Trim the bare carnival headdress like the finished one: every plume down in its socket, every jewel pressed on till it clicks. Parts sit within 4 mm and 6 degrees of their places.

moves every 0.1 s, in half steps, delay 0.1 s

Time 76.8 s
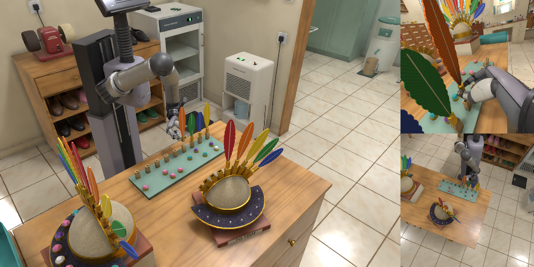C535 R478680503564548440431501427002t512529604i514551605m506537557r492534551e459598511

R512428409512508495500m500500497r500500498
R517438384515510493500
R522446374515510490500t502512496m500500498r500500498
R529452370513510491500
R536454372511512491500
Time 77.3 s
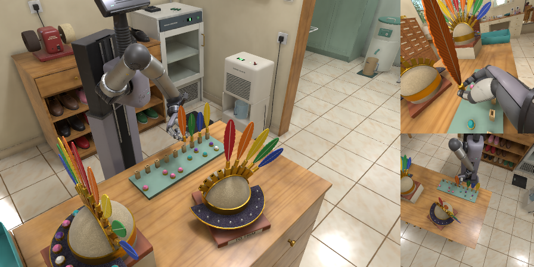C535 R482667480563550441427511433002t513529604i514551605m506537554r492534549e439586493

R547454376509512492500m500501499r500501499
R557454381506514492500
R565452385504516492500
R570454388501518492500
R571456389501518492500t502512496m500500499r500501499
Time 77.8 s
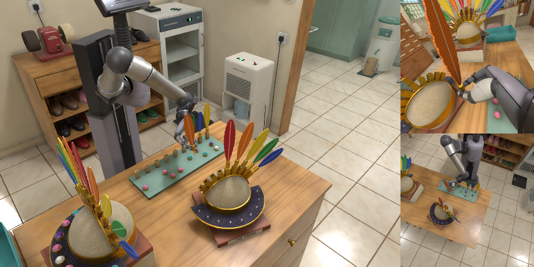C535 R494657454559550437421519442002t513529604i514551605m506538553r492535548e431587485

R571458389501518492500
R569458389499518493500
R565458395499518493500
R557464412499516496500
R545474436499512496500
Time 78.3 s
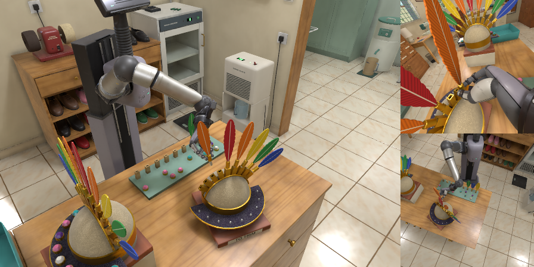C535 R507649430552548429415523453002t513529604i514550605m506538552r492536547e438595483

R528484465
hold
R504496499
hold
hold
hold
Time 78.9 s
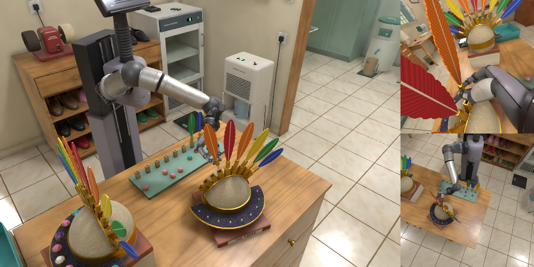C535 R511647425551547428414524455002t513529604i514550605m506538552r492536547e441598483

hold
hold
R500496506
Rt503512496i501489496
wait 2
R501500504500506503500
R501502504498510504500
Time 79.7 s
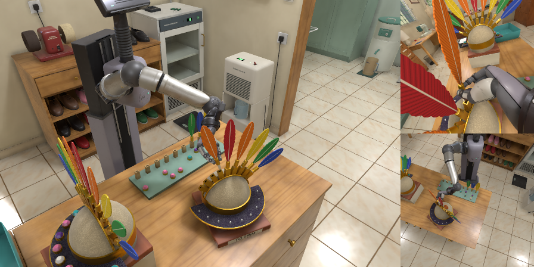C535 R511647426551547428414524455002t514529604i513550605m506537552r492536547e442598483

R502506506498512504500
R502510506
R502512506500504503500
R502516506
R504518505500502500500
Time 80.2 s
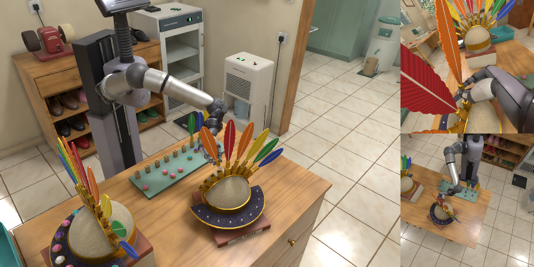C535 R511649426545548425411521460002t515529604i513550605m506537552r492536547e445600484

R507524505
R510530505t498511496
R510534505
hold
R501508504
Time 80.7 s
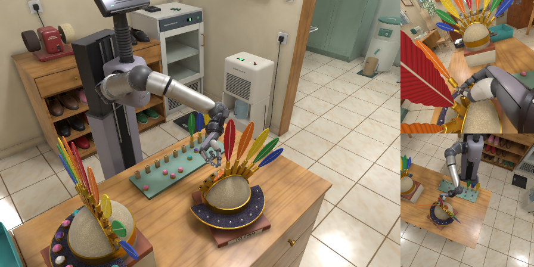C535 R513655426545548424411522461000t515536602i514545603m506537552r492536547e448603484

Rt498498502i500502502m499499510r500498509
hold
Rt498499502i500500502
Rt499502501i500496501
hold
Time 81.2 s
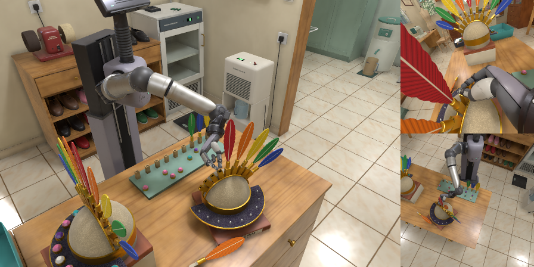C535 R513655427545548424411522461000t513534604i514547606m505536562r492534555e448604484

Rt500506498i501493497r500500499
Rt500507498i501493498m501500498r500500498
Rt500506499i500496499r500500498
Rt500505499m500500498
Ri501498499
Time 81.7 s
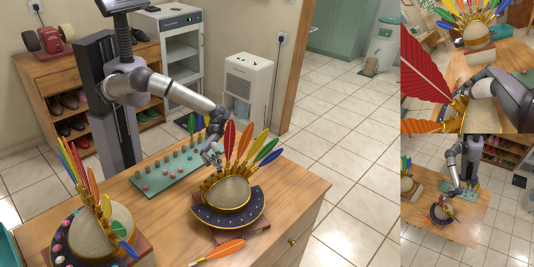C535 R513655427545548424411522461000t512534605i514543605m506536561r492534554e448604484

Rt501504498
Rm500500501
Rt500503499i500499500r500500501
Rt500503499
Rt500505498i500498499m500500501
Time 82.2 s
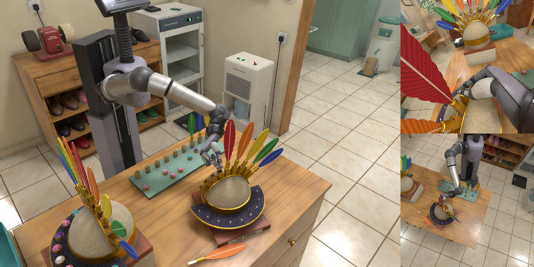C535 R513655427545548424411522461000t512534605i515543605m505536561r492534554e448604484

Rt501506498i501496499m500500499r500500499
Rt501506498i501495498
Rm500500498r500500498
R492490515t500503499i500497499
R480478532t500500499i500500499m500500501r500500501
R468472527500492503500t500490500i499510500m500500503r500500503
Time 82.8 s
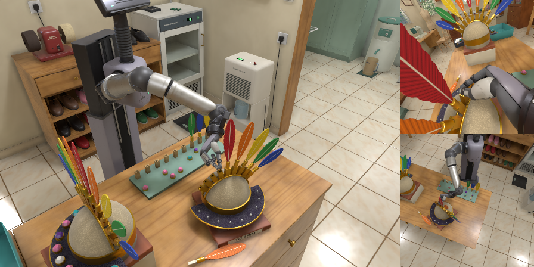C535 R512655428545548424411522461000t512535604i515544606m505536559r492534553e447602485

R460474502501482507500t500482500i498518500
R463490463500470513500
R470506428503462516500
R478516409501458517500
R481520403501458517500t500499500
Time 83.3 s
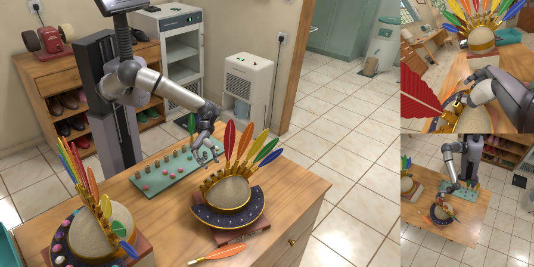C535 R506652423554552434418516446019t512518604i513562606m505536562r492534556e435597479

R482520408500458518500
R480520412500458518500i500499500
R480520415500458518500
R482520413501456517500
R482520413500456516500
